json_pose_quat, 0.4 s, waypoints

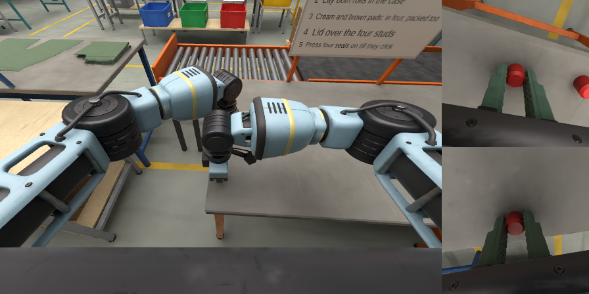R 431 5 17, 0 -1 -100, -100 1 0, 21. L 610 -14 17, 0 0 -100, 100 0 0, 22. Base. Head 0 53. Camera 196 0 479, 60 0 -80, 0 -100 0
{"right": {"position": [0.431, 0.005, 0.017], "rotation": [0.005, 0.705, -0.709, 0.001], "gripper": 0.021}, "left": {"position": [0.610, -0.014, 0.017], "rotation": [0.000, 0.708, 0.706, 0.001], "gripper": 0.022}, "base": [0.000, 0.000, 0.000], "head": [0.001, 0.925]}

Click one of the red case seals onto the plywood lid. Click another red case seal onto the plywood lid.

{"right": {"position": [0.431, 0.005, 0.023], "gripper": 0.000}, "left": {"position": [0.610, -0.014, 0.025], "gripper": 0.000}}
